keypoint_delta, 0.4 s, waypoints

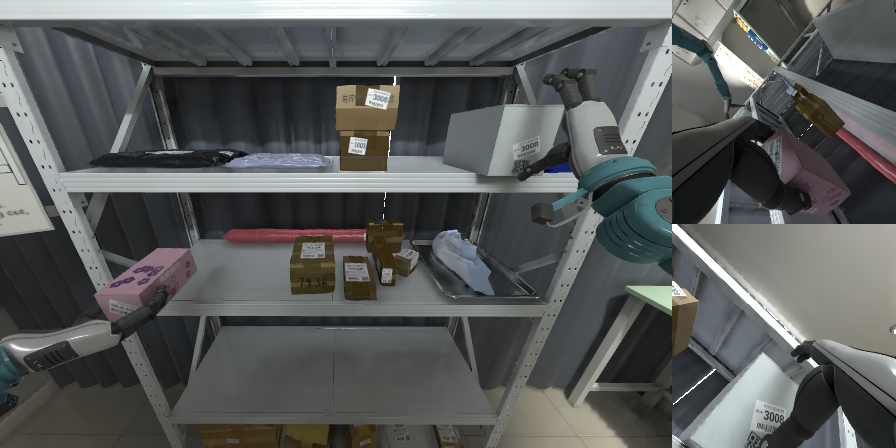R 350 -6 431, 1 -1 100, 0 -100 -1, 96, tips 15 -31 111, 21 124 112, 5 125 113. L -364 273 332, 1 -9 100, -100 0 1, 69, tips 16 -6 125, 21 -89 126, 4 -90 125. Base. Head 0 22. Camera 425, 0 37 93, 100 0 0

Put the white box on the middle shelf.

R499477527500501501500501501t500500500i500500500m500500500 L500500500515499500485499501t501470497i499520499m500510499 B500500500
